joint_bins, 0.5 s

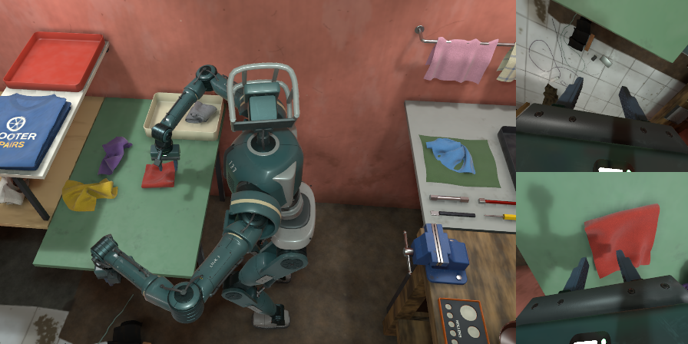R joints 86 45 -99 109 81 -78 -33, 436 -175 858, 5 1 -100, 99 15 5, 51. L joints 104 66 -107 99 95 -86 -48, 458 361 942, 0 0 -100, -98 -18 0, 66. Torso joints 364. Base. Camera -42 918 2274, 6 -61 -79, -100 -8 -1

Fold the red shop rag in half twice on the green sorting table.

111 123 121 117 113 142 127 107 128 128 128 128 128 128 128 153 128 128 128 128
